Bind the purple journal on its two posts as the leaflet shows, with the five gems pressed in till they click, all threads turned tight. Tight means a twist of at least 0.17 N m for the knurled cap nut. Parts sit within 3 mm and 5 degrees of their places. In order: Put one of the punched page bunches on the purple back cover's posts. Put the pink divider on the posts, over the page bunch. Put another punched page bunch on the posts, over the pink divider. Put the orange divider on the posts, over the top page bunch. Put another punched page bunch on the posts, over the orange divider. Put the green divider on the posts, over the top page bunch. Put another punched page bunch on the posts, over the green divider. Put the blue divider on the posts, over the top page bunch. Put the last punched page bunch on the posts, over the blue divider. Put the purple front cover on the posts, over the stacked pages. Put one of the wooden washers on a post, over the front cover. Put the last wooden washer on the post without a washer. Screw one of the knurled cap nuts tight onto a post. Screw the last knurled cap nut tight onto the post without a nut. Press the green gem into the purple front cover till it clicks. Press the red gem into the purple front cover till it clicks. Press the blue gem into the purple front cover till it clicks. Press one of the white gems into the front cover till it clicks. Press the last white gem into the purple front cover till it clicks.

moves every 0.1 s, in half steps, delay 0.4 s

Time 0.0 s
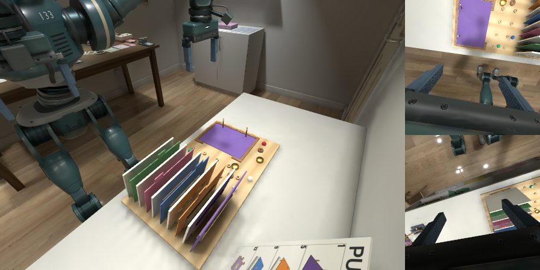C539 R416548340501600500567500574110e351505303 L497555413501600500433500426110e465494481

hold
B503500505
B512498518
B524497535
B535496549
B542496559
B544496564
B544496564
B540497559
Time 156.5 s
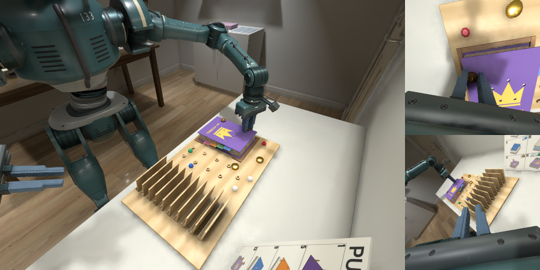C539 R431571310582542538521540411012e313535302 L541616402500600500414500449020e512545469

hold
hold
L502502502
L502500502
hold
hold
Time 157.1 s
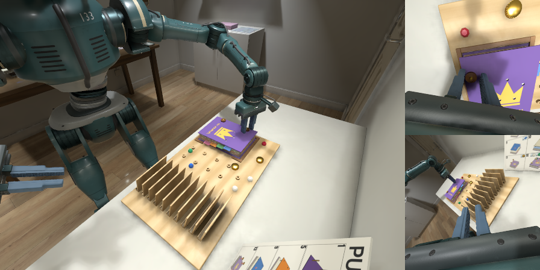C539 R431571310582542538521540411012e313535302 L541616401500600500414500449029e512545469

hold
L500490500500500500503
L500476498500498500500
L504456484500486500500
L506448468500470500500
L510466442500446500500
L516490420502424500500
L518502412502416500500
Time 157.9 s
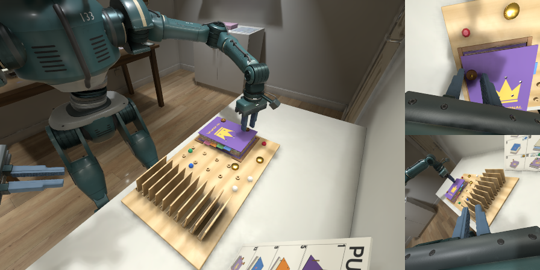C539 R431571310582542538521540411012e313535302 L541612401500600500415500447032e512544469

L516502412500414500500e508514412
L516506416500418498500
L514514426502426498500
L508532454500454498500
L504542482498482498500
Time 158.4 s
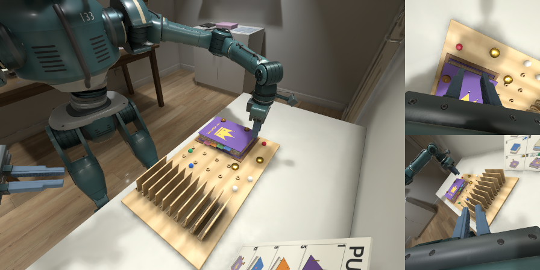C539 R431571310582542538521540411012e313535302 L545606382499600500462500407032e515548454

L502538498
L500524500500500500500
L500510500
hold
hold
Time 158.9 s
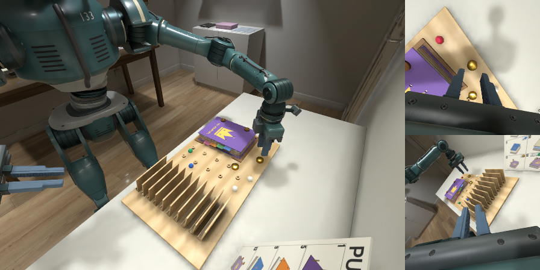C539 R431571310582542538521540411012e313534302 L547613369500600500507500400032e514552436

hold
L500506500
L500512500
L500520500
L500526500
L500528500
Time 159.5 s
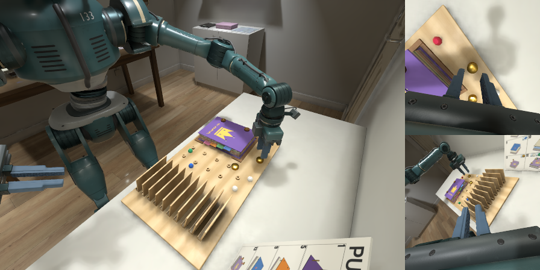C539 R431571310582542538521540411012e313534302 L547615369500600500507500400032e514553436

L500526502
L500522502
L500516500
L500510500
L500506500
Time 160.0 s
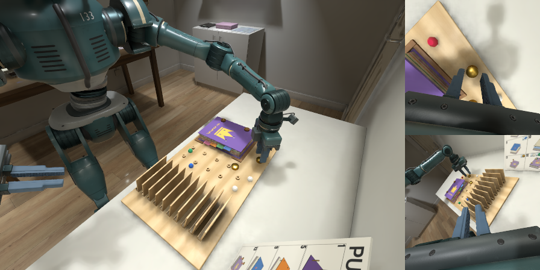C539 R431571310582542538521540411012e313534302 L547621369500600500507500400032e513555435

hold
hold
hold
L500500500500500500468
hold
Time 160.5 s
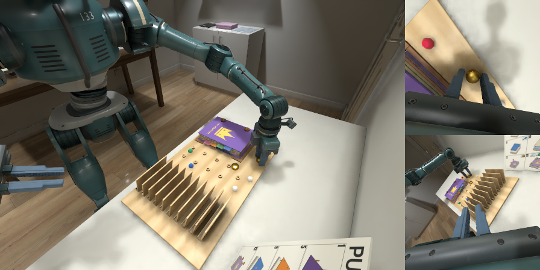C539 R431571310582542538521540411012e313534302 L547625369500600500507500400032e512557434

hold
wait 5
L500492500
L500480498
L500460498
L500438500e512470512
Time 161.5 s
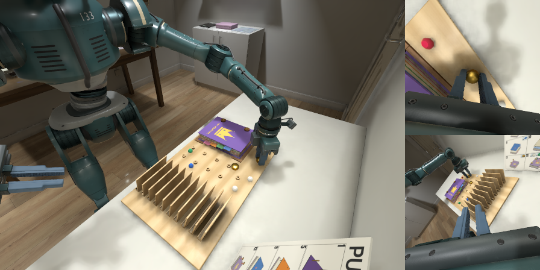C539 R431571310582542538521540411012e313534302 L547625369500600500507500400024e512557434

L498426512500486500500
L494430530500462500500
L492450546500440500500
L488478560502424500500
L486496570502414500500
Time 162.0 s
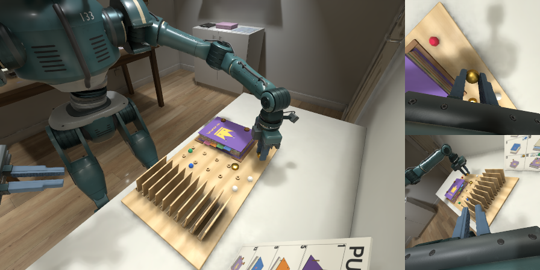C539 R431571310582542538521540411012e313535302 L547617369500600500506500400024e514553436

L486500570500412500500
L486500570500412500500e492484570
L486500570500410500500
L486500568500412500500
L488504564502418500500
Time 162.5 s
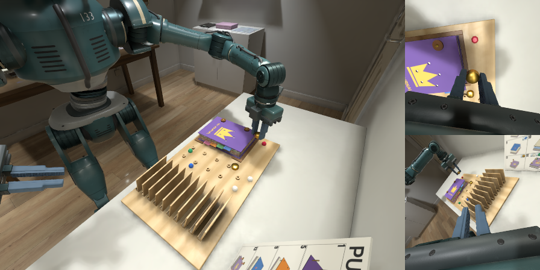C539 R431571310582542538521540411012e313535302 L545606383501600500561500421024e515549452

L492508548502438500500
L496514522500470500500
L498512506
L500506500
hold
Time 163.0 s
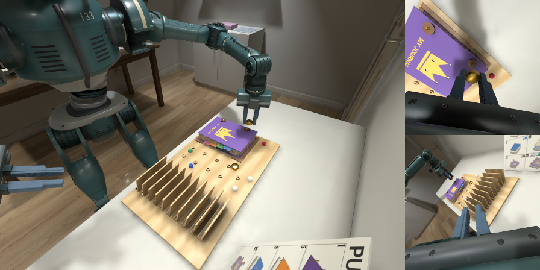C539 R431571310582542538521540411012e313535302 L541606402501600500600499492024e511545470

hold
L500502498
L500506494
L502512490498500500500
L502516490
L500516494
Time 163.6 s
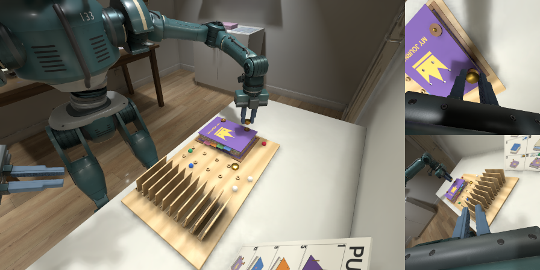C539 R431571310582542538521540411012e313535302 L540608405500600500600500505024e510545473

L500512496
L500510500
L500510500
L500508500
L500506500
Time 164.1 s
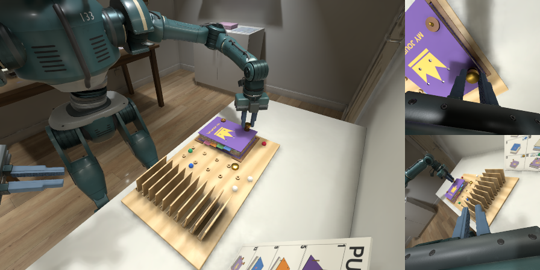C539 R431571310582542538521540411012e313535302 L541612402500600499600500505024e511546471

hold
hold
L500502500500546498500
L500502500500592498500
L500502500500608500500
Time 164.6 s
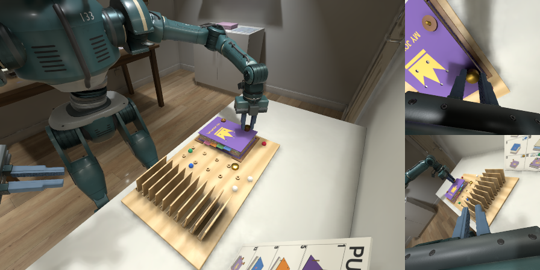C539 R431571310582542538521540411012e313535302 L541614402500600499600500505024e511547471

L500502500500608500500
L500502500500608500500e502490500
L500502500500608500500
L500502500500608500500
L500502500500608500500
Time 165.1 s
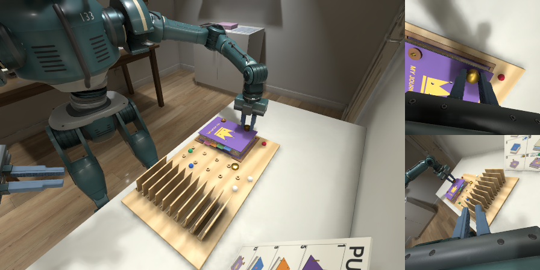C539 R431571310582542538521540411012e313535302 L541614402501600499582499443024e511547471

L500502500500608500500
L500502500500606500500
L500502500500608500500
L500502500500608500500
L500502500500608500500
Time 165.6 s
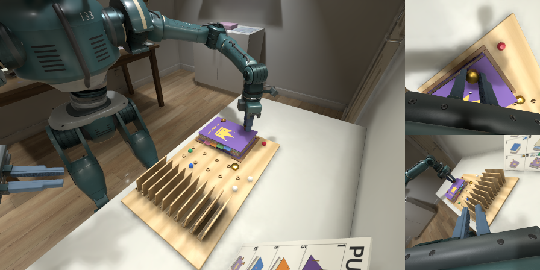C539 R431571310582542538521540411012e313534302 L541614402501600499493499400024e511546471

L500502500500606500500e502492500
L500502500500608500500
L500502500500608500500
L500502500500608500500
L500502500500608500500
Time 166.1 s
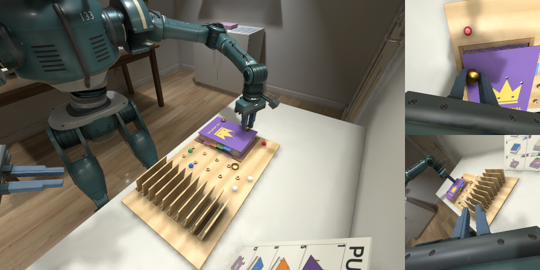C539 R431571310582542538521540411012e313534302 L541614402501600499411500454024e511546471

L500502500500608500500
L500502502500606500500
L500502502500606500500
L500502500500608500500e502492500
L500502500500608500500
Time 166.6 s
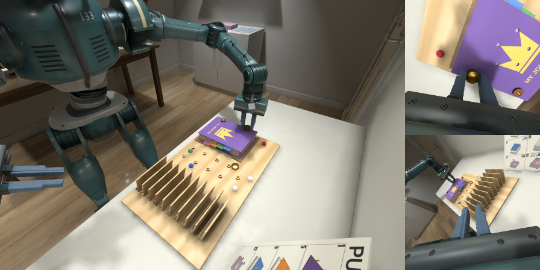C539 R431571310582542538521540411012e313534302 L540614402501600499415501553024e511544470

L500502500500608500500
L500502500500608500500
L500502500500608500500
L500502500500608500500
L500502500500600500500
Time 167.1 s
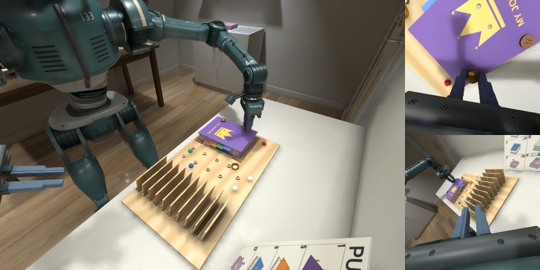C539 R431571310582542538521540411012e313535302 L540614402501600499502501600024e512543470

L500500500500562500500
L500500500500522500500
hold
hold
L500502500500500500510
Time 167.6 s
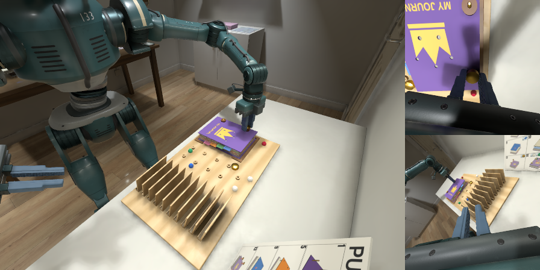C539 R431571310582542538521540411012e313535302 L540614402501600499583500556024e512543470

L500502500500500500506
hold
hold
L500500500500492500500
L500500500500454500500
L500500500500412500500e502494498
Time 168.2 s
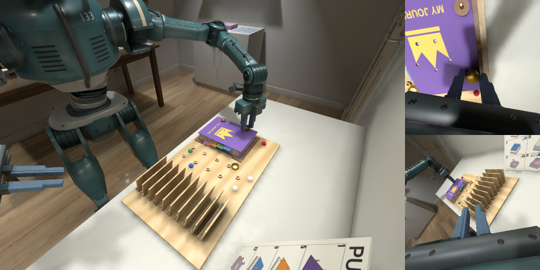C539 R431571310582542538521540411012e313535302 L540614402501600499585500552030e512543470

L500500500500394500500
L502498500500390500500
L500500500500392500500
L500500500500392500500
L498500500500390500500
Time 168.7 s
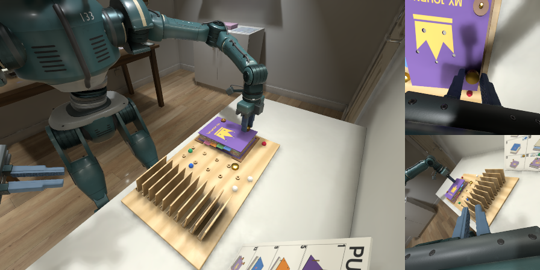C539 R431571310582542538521540411012e313535302 L540614402500600499562500578030e512543470

L500500500500392500500
L500500500500390500500
L500500500500390500500
L500500500500392500500
L500500500500392500500e502496498
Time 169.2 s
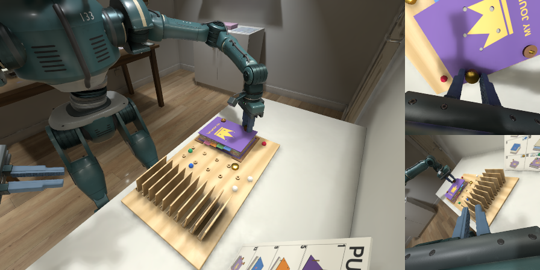C539 R431571310582542538521540411012e313535302 L540614402501600499464501593030e511544471

L500500500500392500500
L500498500500390500500
L500500500500390502500
L500500498498392500500
L500502500500392500500
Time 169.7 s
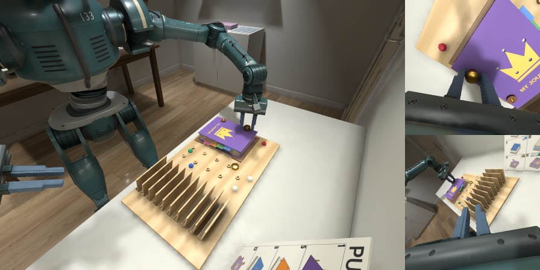C539 R431571310582542538521540411012e313535302 L540614402501600499401501515030e511544471

L500500500500390500500
L500500500500390500500
L500500500500392500500e500498500
L500500502500390500500
L502500500500390500500
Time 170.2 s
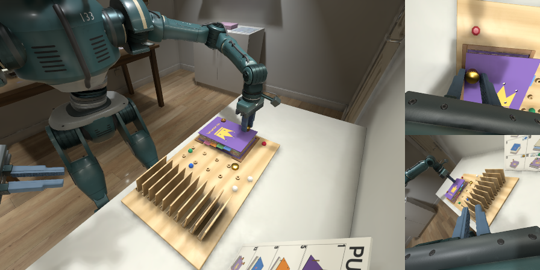C539 R431571310582542538521540411012e313535302 L540614402501600499437500423030e511545471

L500500500500392500500
L500500500498392500500
L500500500498392500500
L500500500500390500500e500500500
L500500500500390500500
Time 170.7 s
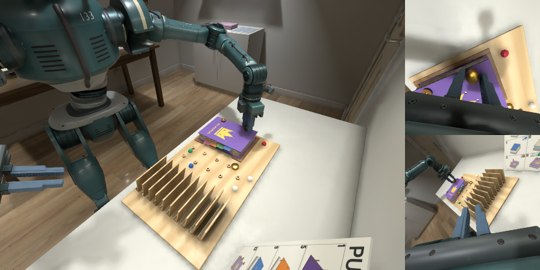C539 R431571310582542538521540411012e313534302 L541614402501600499536499407030e511546471

L500500500500398500500
L500500500500438500500
hold
L500500500500498500500
hold
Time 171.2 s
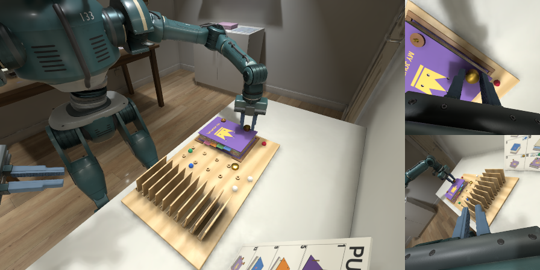C539 R431571310582542538521540411012e313535302 L541614402501600499599499485030e511547471

L498500500500500500470
hold
hold
hold
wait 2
L500500500500508502500
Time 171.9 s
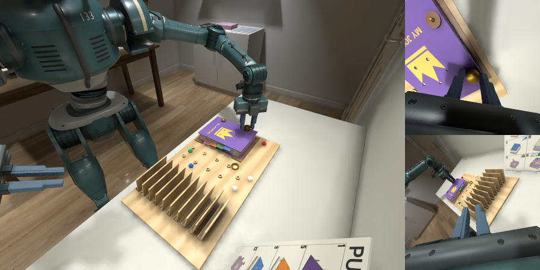C539 R431571310582542538521540411012e313534302 L540614402501600499599499512030e510547471

L500500500500546500500
L500500500500588500500
L500500500500606500500
L500500500500610500500e502492500
L500500500500608500500
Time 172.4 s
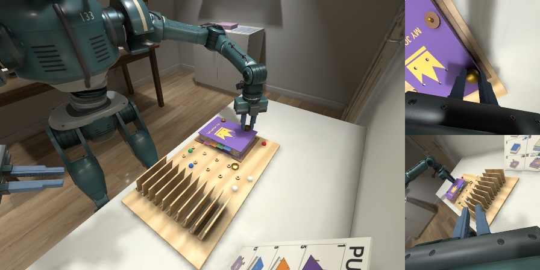C539 R431571310582542538521540411012e313534302 L541614402501600499600499510024e510547471

L500500500500608500500
L500500500500610500500
L500500500500610500500
L500500500500610500500
L500500500500608500500e502492500
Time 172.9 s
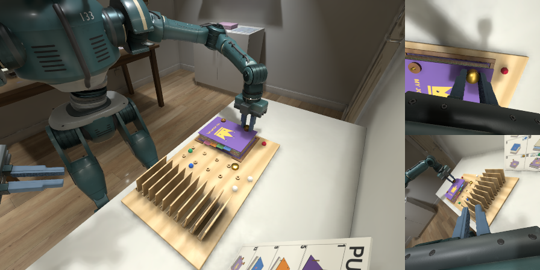C539 R431571310582542538521540411012e313534302 L541614402501600499566499425024e511546471

L500500500500608500500
L500500500500610500500
L500500500500610498500
L500500500500608498500
L500500500500608500500
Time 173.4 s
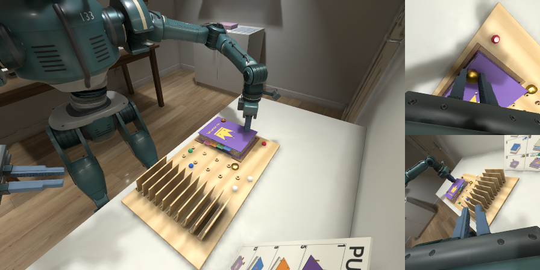C539 R431571310582542538521540411012e313535302 L541614402501600499468499405024e511545471

L500500500500610500500
L500500500500610498500e502492500
L500500500500610498500
L500500500500608498500
L500500502500608498500
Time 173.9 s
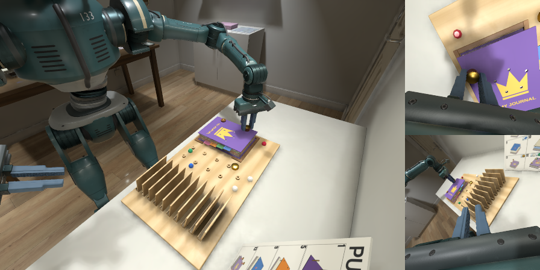C539 R431571310582542538521540411012e313535302 L540614402501600499402500480024e511545471

L500500500500610498500
L500500500500610498500
L500500500500610498500
L500500500500610500500
L500500500500608500500e502490500
